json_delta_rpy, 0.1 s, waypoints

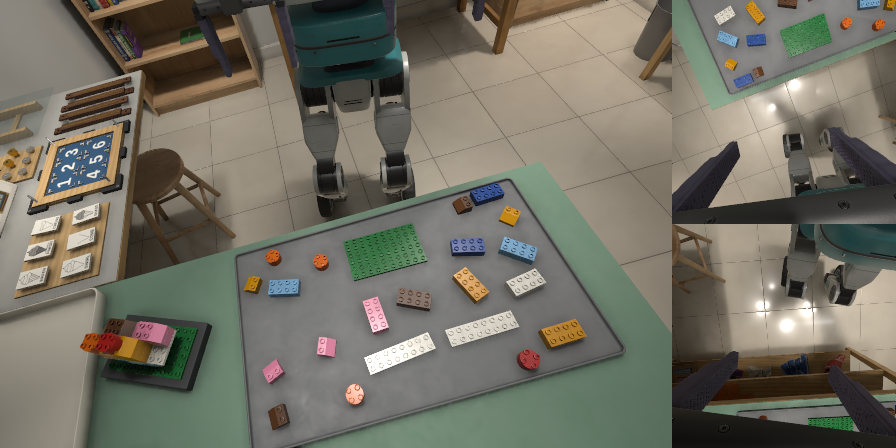R 335 -164 1059, 0 0 -100, 0 100 0, 128. L 410 163 1142, 0 0 -100, 0 -100 0, 128. Base. Camera 993 42 1470, -53 -12 -84, 2 99 -15

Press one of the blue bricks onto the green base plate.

{"right": {"position": {"x": 0.0, "y": 0.0, "z": 0.7}}, "left": {"position": {"x": -0.2, "y": -0.1, "z": 0.5}}}
